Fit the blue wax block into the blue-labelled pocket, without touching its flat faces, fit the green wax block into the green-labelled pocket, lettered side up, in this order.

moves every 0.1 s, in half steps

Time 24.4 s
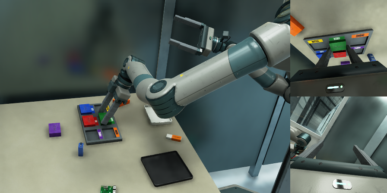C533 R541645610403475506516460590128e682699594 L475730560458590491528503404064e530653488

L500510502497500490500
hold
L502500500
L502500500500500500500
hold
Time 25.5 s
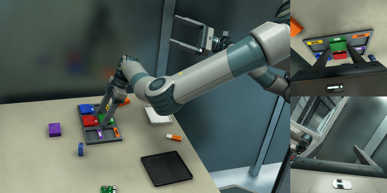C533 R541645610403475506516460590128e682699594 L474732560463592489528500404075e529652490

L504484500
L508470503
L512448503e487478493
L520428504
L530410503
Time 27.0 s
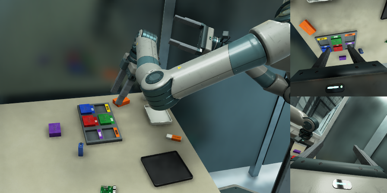C533 R541645610403475506516460590128e682699594 L488705561463592489528500404075e525644484

hold
hold
hold
hold
hold
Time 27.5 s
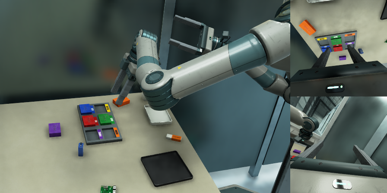C533 R541645610403475506516460590128e682699594 L488705561463592489528500404075e525644484

done
